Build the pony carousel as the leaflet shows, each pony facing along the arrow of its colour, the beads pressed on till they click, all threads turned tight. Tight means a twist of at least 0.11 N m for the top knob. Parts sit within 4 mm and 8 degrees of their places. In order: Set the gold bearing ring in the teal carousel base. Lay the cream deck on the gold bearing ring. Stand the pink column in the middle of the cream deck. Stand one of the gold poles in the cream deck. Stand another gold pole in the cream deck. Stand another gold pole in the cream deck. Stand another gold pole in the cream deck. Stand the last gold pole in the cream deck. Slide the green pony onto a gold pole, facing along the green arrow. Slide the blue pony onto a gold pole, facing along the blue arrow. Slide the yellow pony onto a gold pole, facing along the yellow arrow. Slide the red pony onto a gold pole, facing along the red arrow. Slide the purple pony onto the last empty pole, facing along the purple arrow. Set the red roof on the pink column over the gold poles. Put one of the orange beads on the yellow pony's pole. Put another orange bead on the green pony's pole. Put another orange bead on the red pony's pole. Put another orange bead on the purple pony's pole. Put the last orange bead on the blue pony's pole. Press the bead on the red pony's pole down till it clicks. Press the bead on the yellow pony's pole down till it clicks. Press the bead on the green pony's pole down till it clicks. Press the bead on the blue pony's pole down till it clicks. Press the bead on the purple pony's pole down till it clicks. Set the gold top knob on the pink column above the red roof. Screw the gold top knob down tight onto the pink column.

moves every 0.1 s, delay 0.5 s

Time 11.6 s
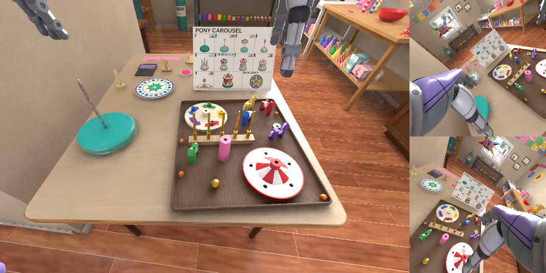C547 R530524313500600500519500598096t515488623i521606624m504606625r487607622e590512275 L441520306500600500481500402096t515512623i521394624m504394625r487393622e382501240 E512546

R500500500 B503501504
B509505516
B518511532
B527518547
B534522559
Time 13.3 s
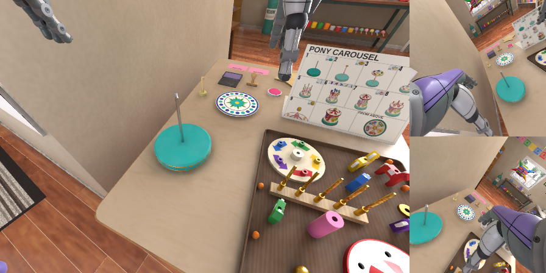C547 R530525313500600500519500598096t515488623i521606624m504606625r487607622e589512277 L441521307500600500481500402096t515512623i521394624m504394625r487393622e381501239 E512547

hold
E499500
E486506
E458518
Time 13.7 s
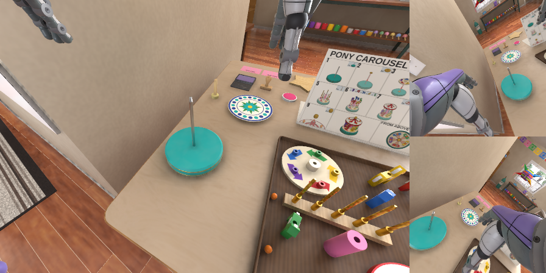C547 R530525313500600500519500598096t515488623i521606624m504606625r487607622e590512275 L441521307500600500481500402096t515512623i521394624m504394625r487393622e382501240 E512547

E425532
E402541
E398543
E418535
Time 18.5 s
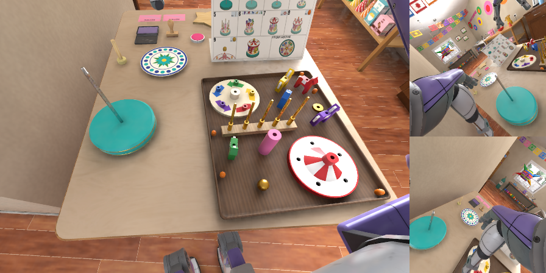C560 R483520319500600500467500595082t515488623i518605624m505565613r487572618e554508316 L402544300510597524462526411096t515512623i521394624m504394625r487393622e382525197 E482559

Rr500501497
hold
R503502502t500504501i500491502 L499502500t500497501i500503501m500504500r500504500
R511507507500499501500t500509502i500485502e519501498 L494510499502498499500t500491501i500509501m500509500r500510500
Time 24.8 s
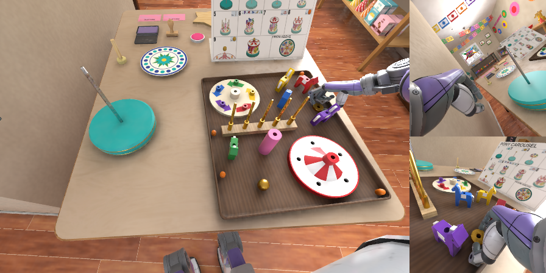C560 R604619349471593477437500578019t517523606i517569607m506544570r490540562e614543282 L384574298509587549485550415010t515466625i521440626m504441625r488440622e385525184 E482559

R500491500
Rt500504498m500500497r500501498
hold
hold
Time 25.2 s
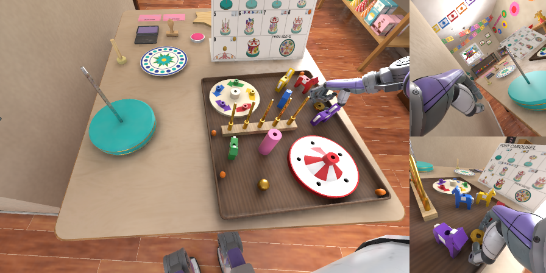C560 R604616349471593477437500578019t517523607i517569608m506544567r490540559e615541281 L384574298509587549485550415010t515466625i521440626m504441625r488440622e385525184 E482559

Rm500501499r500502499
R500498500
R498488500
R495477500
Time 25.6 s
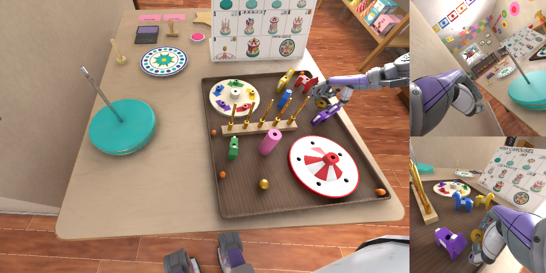C560 R604614349471593477437500578019t517523607i517569608m506544563r490542556e616540280 L384574298509587549485550415010t515466625i521440626m504441625r488440622e385525184 E482559

R488466499500498500500
R479460497500497500500
R466464496500496500500t500505498i501494498
R456474495500495501500t500506498i501493497
R448480494500494501500t500507498i501491497
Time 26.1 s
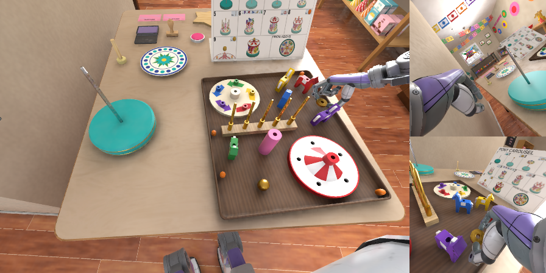C560 R603609349471593477437500578019t517523607i517569608m506545562r490543555e617537278 L384574298509587549485550415010t515466625i521440626m504441625r488440622e385525184 E482559

R448484494500494500500t500509497i501490496
R447485494500493500500
R446485493499493501500t501510496i502489496
R446486494500494501500
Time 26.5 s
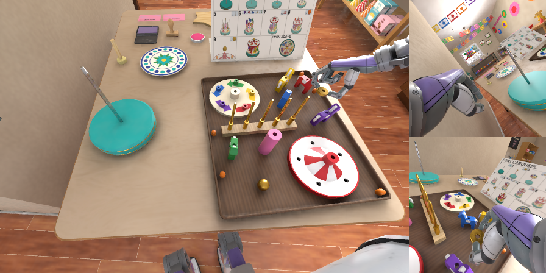C560 R590595347473593475433500574019t517523607i517569608m506545562r490543555e621530273 L384574298509587549485550415010t515466625i521440626m504441625r488440622e385525184 E482559

R445486494500494501500
R447486493500494500500
R448485493500494500500e488507520
R447485494500493501500e485507523
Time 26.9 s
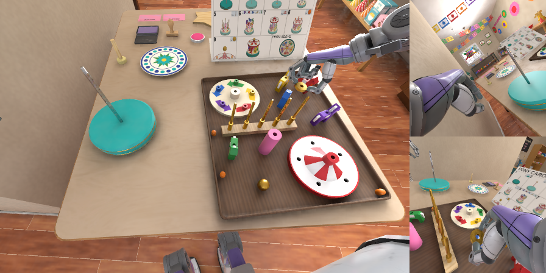C560 R568589344475593472426501568019t517523607i517569608m506545562r490543555e620529274 L384574298509587549485550415010t515466625i521440626m504441625r488440622e385525184 E482559

R446485494500493501500
R447486493500494500500
R447486493500494500500
R446486493500494501500
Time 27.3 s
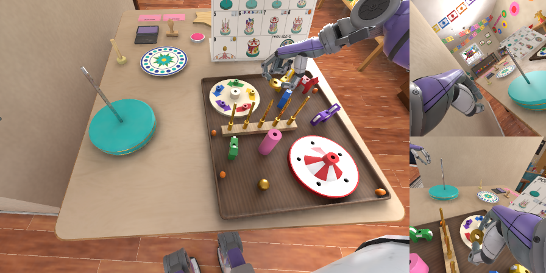C560 R546583341478593470421501561019t518523607i517569608m506545562r490543555e617533280 L384574298509587549485550415010t515466625i521440626m504441625r488440622e385525184 E482559

R445486493500494501500
R446485494500494500500e466502530
R447485494500494500500e465499528
R447485493501493500500t499510496i502489495
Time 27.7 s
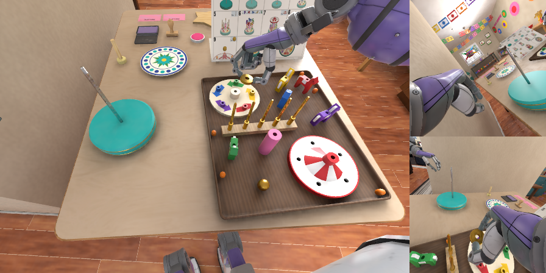C560 R523577338481593468415501553019t518523607i517569608m506545562r490543555e608537291 L384574298509587549485550415010t515466625i521440626m504441625r488440622e385525184 E482559

R447486493501493500500t499509497i502491496
R446486493500494501500t498505498i501494498
R446485494500494501500t499504498i501495498
R447486494500494500500t499505497i500494497e451491518
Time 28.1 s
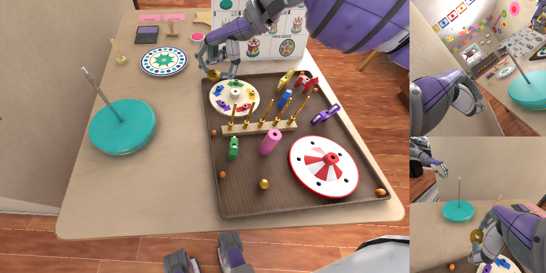C560 R501571335483593466411500545019t518523607i517569608m506545562r490543555e594538303 L384574298509587549485550415010t515466625i521440626m504441625r488440622e385525184 E482559

R448486493501494500500t500506497i501493497
R446485493501494500500t500507497i501491496
R446485493500494501500t500508497i502490496
R447486493500494501500t500510496i502489495
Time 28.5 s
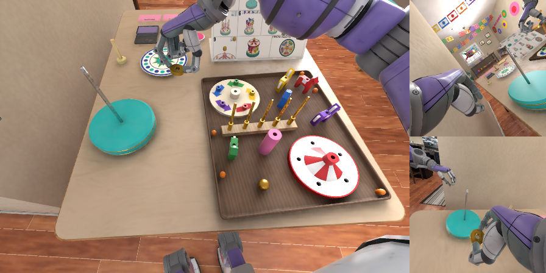C560 R479565331486593465407500536019t517523607i517569608m506545562r490543555e575538313 L384574298509587549485550415010t515466625i521440626m504441625r488440622e385525184 E482559

R448486493501494501500
R451488494501495500500e447484496
R458492495501496500500
R473502497501497501500
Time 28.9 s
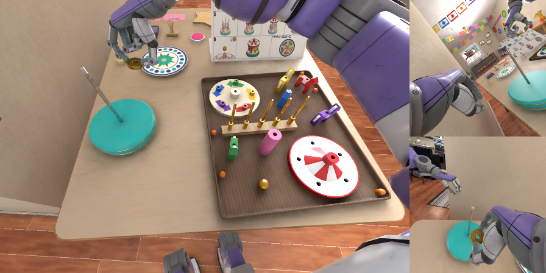C560 R457559328490593464404501528019t517523607i517569608m506545562r490543555e553534317 L384574298509587549485550415010t515466625i521440626m504441625r488440622e385525184 E482559

R488511499
R498511501t500508497i502490496
R500504500500500500500t500505498i501493497
Rt500504498i501495498
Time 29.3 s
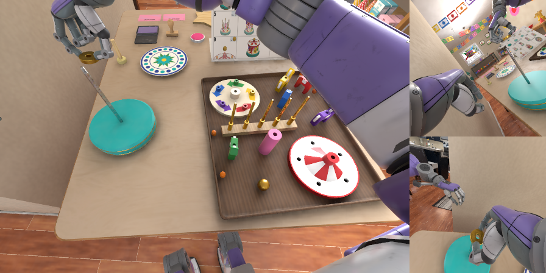C560 R436554325493593463402501520019t517523607i517569608m506545562r490543555e531529315 L384574298509587549485550415010t515466625i521440626m504441625r488440622e385525184 E482559

R500500500
hold
R500501500501500498500
R500501500502500496500
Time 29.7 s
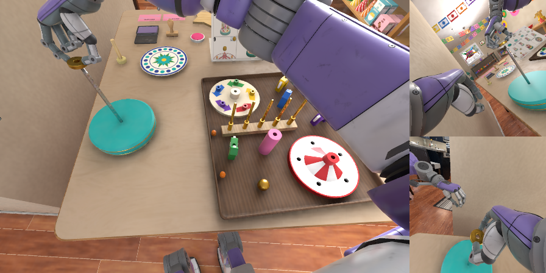C560 R433557325493593464402500518019t517523607i517569608m506545562r490543555e528530314 L384574298509587549485550415010t515466625i521440626m504441625r488440622e385525184 E482559

R499501500503500494500
R499502500504500493500
R499505500503500495500
R500509500
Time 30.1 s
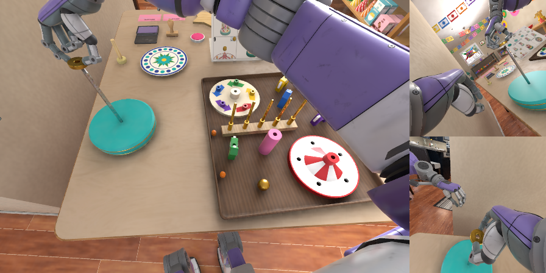C560 R433558325494593464402501518019t517523607i517569608m506545562r490543555e528530314 L384574298509587549485550415010t515466625i521440626m504441625r488440622e385525184 E482559

R501512500
R500514500t499505498i501493497
R500515500t499506498i501492497
R500519500t499507498i501491497
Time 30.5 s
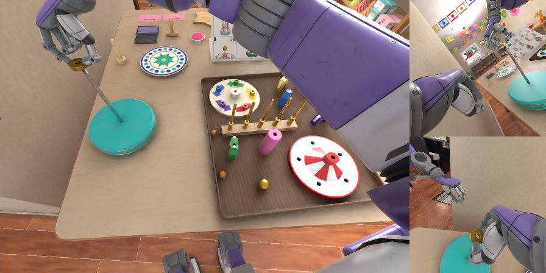C560 R433559325502595468402508518019t517523607i517569608m506545562r490543555e525528314 L384574298509587549485550415010t515466625i521440626m504441625r488440622e385525184 E482559

R500531500t499508497
R499535500t500510497i502489496e502516499
R500539499t500509497i502491496e503518498
R500539500t500505498i501494498e501519497
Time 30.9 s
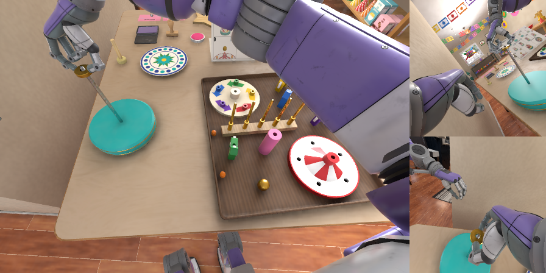C560 R433563325502595469402508519019t518523607i517569607m506545562r490543555e525530314 L384574298509587549485550415010t515466625i521440626m504441625r488440622e384525184 E482559

R500540500e499520496
R500540500t500504498i501495498e499521495
R500540500e498520494
R500539499e496519494
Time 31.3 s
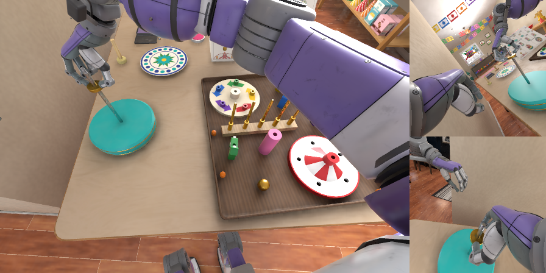C560 R433577325502595468402508519019t517523607i517569608m506545562r490543555e526537313 L384574298509587549485550415010t515466625i521440626m504441625r488440622e385525184 E482559

R500536500e496517493
R500532500e496515494
R500523500t500506497i501493497
R500516500t500504498i501495498
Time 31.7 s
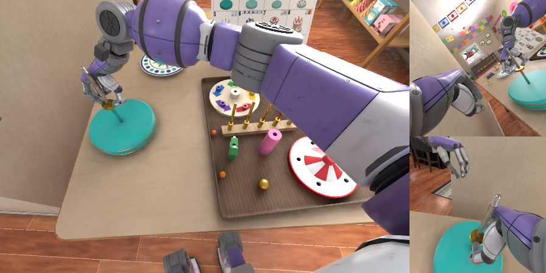C560 R433594325502595468402508519019t517523607i517569608m506545562r490543555e525546311 L384574298509587549485550415010t515466625i521440626m504441625r488440622e385525184 E482559

R500507500
hold
hold
Rt500502499i500497499
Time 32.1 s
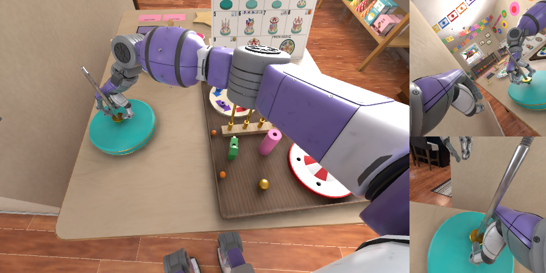C560 R434608325502595468402508519019t517523607i517569608m506545562r490543555e524552308 L384574298509587549485550415010t515466625i521440626m504441625r488440622e385525184 E482559

Rt500499500i500499500
Ri500501500
Rt500498500i500502500
R500499500t500497500i500503500
Rt499496500i499504500m500500501r500499501
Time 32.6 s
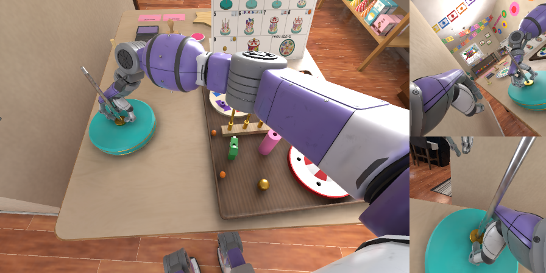C560 R434609325502595468402508519019t517523607i518569608m506545562r490543555e523553308 L384574298509587549485550415010t515466625i521440626m504441625r488440622e385525184 E482559

Rt499495500i499507500m500499505r500498505
Rm500499506r500497506
R500496502m500500506r500498507
R501487505m500500506r500499505
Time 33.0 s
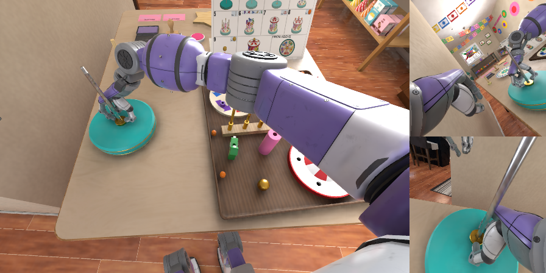C560 R433609325502595468402508519021t517522607i517570608m506545562r490543555e523553308 L384574298509587549485550415010t515466625i521440626m504441625r488440622e385525184 E482559

R502479511m500500505r500500504
R504474519
R505475522m500500502
R506481519
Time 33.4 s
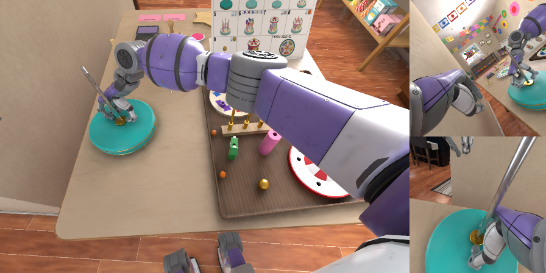C560 R433609325502595468402508519029t516517607i516577608m506544568r490541561e523553308 L384574298509587549485550415010t515466625i521440626m504441625r488440622e385525184 E482559

R505487513
R503494506
R501498502
hold
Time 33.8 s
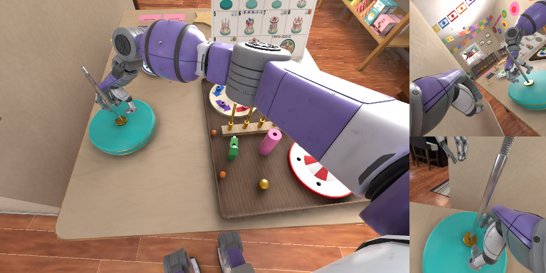C560 R435600331502595469402508519030t516516607i516578608m506544573r490540566e522547310 L384574298509587549485550415010t515466625i521440626m504441625r488440622e385525184 E482559

hold
Rt500500501i500500501
Rt501497507i500506509m500500509
Rt504488514i502516516m499511531
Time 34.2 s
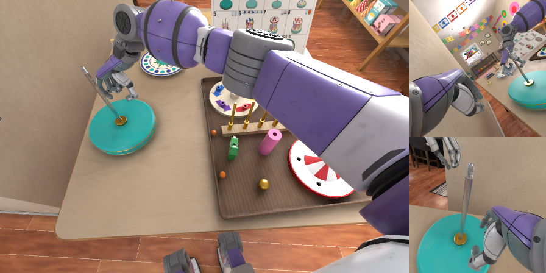C560 R436596336502595468402508519030t516516607i516578608m506544574r490540566e522545310 L384574298509587549485550415010t515466625i521440626m504441625r488440622e385525184 E482559

Rt499479515i503520514m499540547
Rt496478508i505516506m500553538
Rt497484502i505507501m501548517
Ri504505499m501527502
Rm501512499
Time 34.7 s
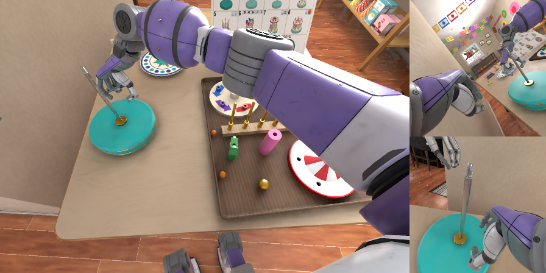C560 R436596336502595468402508519039t518512615i516587619m506544588r490540566e522545310 L384574298509587549485550415010t515466625i521440626m504441625r488440622e385525184 E482559

hold
hold
R511501503t500508501i500493501m500496500
R524502506t500513501i500487501m500490500
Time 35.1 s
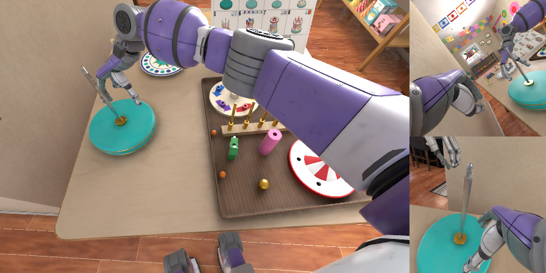C560 R436596336502595468402508519096t515488623i523603625m506602626r490540566e522545310 L384574298509587549485550415010t515466625i521440626m504441625r488440622e385525184 E482559

R537502510499501501500t500515501i500485501m500487500
R544502512498502502500t500513500i500487500m500487500e544504509
R549503513t500512500i500489500m500488500
R552503514499501502500t500507500i500495500m500489500
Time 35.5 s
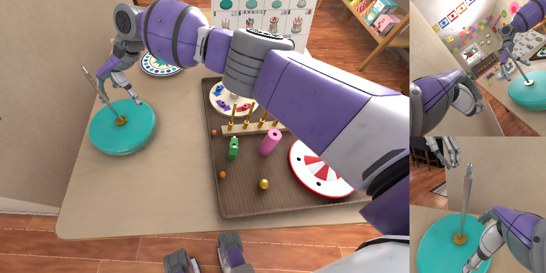C560 R438596336502595469402508518096t515490624i523603625m506605625r490540566e524546310 L384574298509587549485550415010t515466625i521440626m504441625r488440622e385525184 E482559

R553502514498501502500t500504500i500497500m500495500
R554502514498502501500t499500500i500499500m500500501
R552503513498502501500t500506500i500496500m500499500
R552503514t500501500i501499500m500498500e536500495
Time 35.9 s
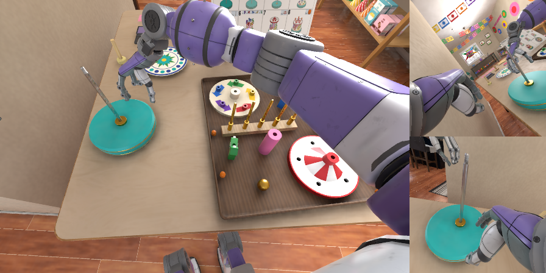C560 R455597341500595468402507520064t515508624i523585625m506589625r490540566e541548314 L384574298509587549485550415010t515466625i521440626m504441625r488440622e385525184 E482559

R552503514499501502500t500505500i500498500m500496499e534498494
R553502514499501502500t500498500i500501500m500499500
R554503514498502502500
R552503514
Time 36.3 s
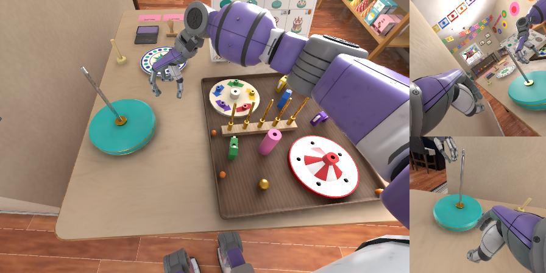C560 R477598347496594466403505523055t515512624i523581625m506584626r490540566e559550313 L384574298509587549485550415010t515466625i521440626m504441625r488440622e385525184 E482559

R552503514499501501500
R552503514499502501500
R549503513499502501500e515496496
R545504512499501501500e510495498
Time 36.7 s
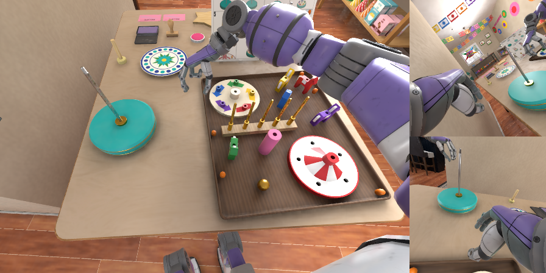C560 R499599353493593464403502525053t515514624i523581625m506581625r490540566e573550310 L384574298509587549485550415010t515466625i521440626m504441625r488440622e385525184 E482559

R530507508
R516512504499501500500
R506510501
hold
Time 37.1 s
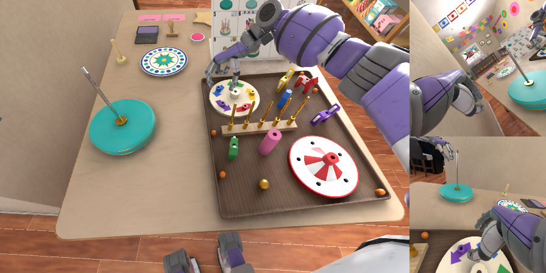C560 R520600359490593463404501527054t515513624i523581625m506582625r490540566e581550308 L384574298509587549485550415010t515466625i521440626m504441625r488440622e385525184 E482559

hold
hold
R500505500t500505500i500495500m500495500
R501511500
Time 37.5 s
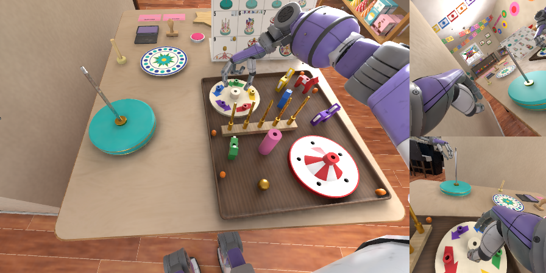C560 R529603361489592462404500528054t515513624i523581625m506582625r490540566e581550307 L384574298509587549485550415010t515466625i521440626m504441625r488440622e385525184 E482559

R500515500t500505500i500495500m500495500
R500513500t500504500i500495500m500495500
R500511500t500504500i500495500m500495500
R500507500t500504500i500495500m500495500
Rt500504500i500495500m500495500
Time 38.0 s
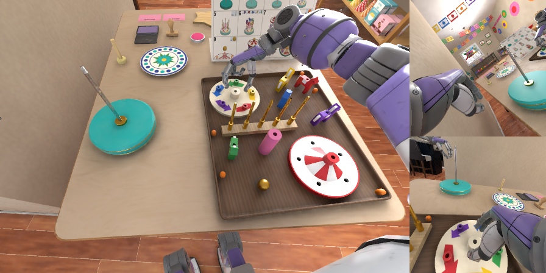C560 R529606361489592462404500528047t515516624i523577625m506578625r490540566e581551307 L384574298509587549485550415010t515466625i521440626m504441625r488440622e385525184 E482559

Rt500504500i500495500m500495500
R500500500t500504500i501500500m500499500
Rt500504499i500498499m500498499
Rt501513497i499493498m500494498r500500498
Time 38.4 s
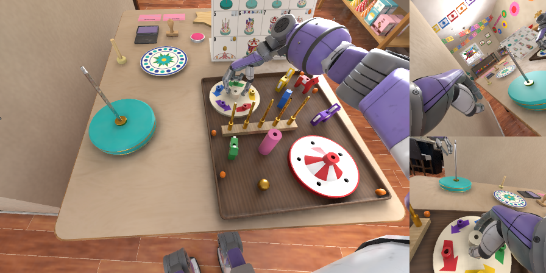C560 R529610361489592462404500528036t515521624i523571625m506572625r490540566e579553307 L384574298509587549485550415010t515466625i521440626m504441625r488440622e385525184 E482559

Rt502522494i498488497m500489496r500500497
Rt502525493i498487497m500488496r500500497
Ri498487497m499488496r500500497
R500497500t502525492r500500497
R500495500r500500497
R500492500r500500497
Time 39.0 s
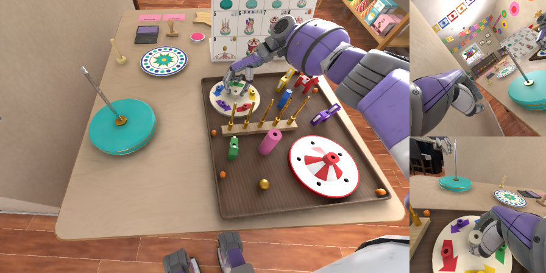C560 R529610361489592462404500528029t515524624i524569625m506569625r490540565e579553307 L384574298509587549485550415010t515466625i521440626m504441625r488440622e385525184 E482559

R500490500
R500488500i498486496r500501498
R500487500
R500491500
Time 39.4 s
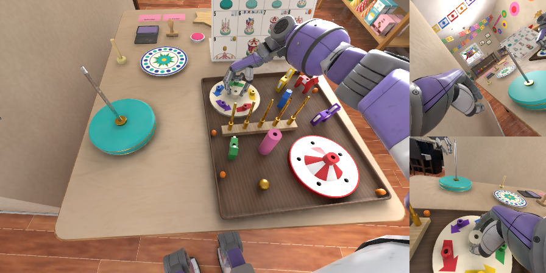C560 R529610361489592462404501528028t515525624i524568625m505568625r490540561e579552307 L384574298509587549485550415010t515466625i521440626m504441625r488440622e385525184 E482559

Rr500501499
hold
hold
R491492497500499500500r500501499
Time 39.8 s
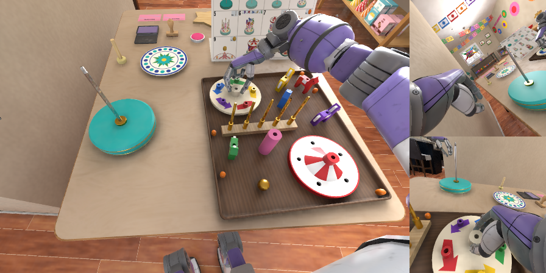C560 R529606361489592463404500528028t515525624i523568625m505568625r490541558e581551307 L384574298509587549485550415010t515466625i521440626m504441625r488440622e385525184 E482559

R481484494500498500500
R470475490
R465471488500498500500e500490503
R460467486500497501500e496488505
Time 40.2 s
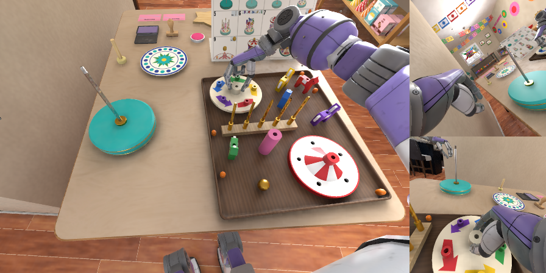C560 R529604361489592462404500528028t515525624i523568625m505568625r490542557e581551307 L384574298509587549485550415010t515466625i521440626m504441625r488440622e385525184 E482559

R458466485500497501500e492488507
R458465485500497500500
R458465485500497500500
R457465485
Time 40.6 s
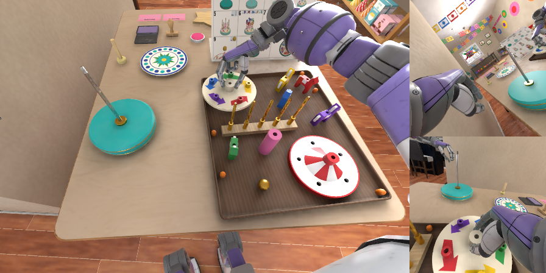C560 R518596357491592462403501526028t515525624i523568625m505568625r490543556e581548308 L384574298509587549485550415010t515466625i521440626m504441625r488440622e385525184 E482559

R457465485501498501500
R457465485501497501500
R459466485500497500500e474484510
R458465485500497500500e472481509
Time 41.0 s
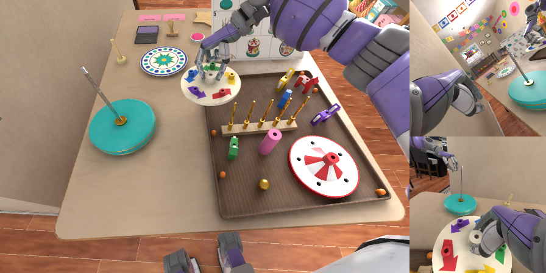C560 R501582351492592462402500521028t515525624i523568625m505568625r490543556e577543311 L384574298509587549485550415010t515466625i521440626m504441625r488440622e385525184 E482559

R457465485e469481508
R458466485500498501500e468483506
R457467485500497501500e464481505
R456470484500497500500t501524492m501488496
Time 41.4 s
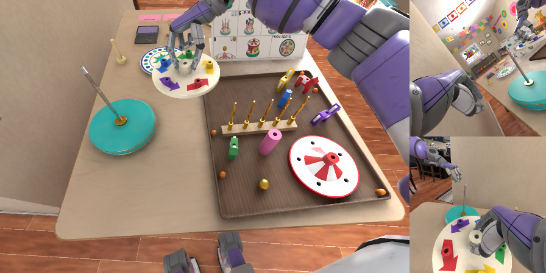C560 R483568344493593463402500518028t515525624i523568625m505568625r490543556e567538315 L384574298509587549485550415010t515466625i521440626m504441625r488440622e385525184 E482559

R453474483501497500500
R452482482501497500500
R449488481501497501500
R452493483501497501500
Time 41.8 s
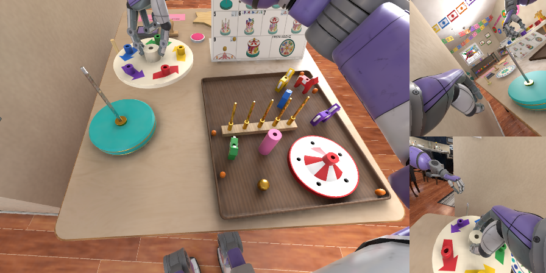C560 R466554338494592462401499514028t515525624i523568625m505568625r490543556e553530318 L384574298509587549485550415010t515466625i521440626m504441625r488440622e385525184 E482559

R457498485
R474506491500499500500e476496493
R488514496500499500500
R498511500
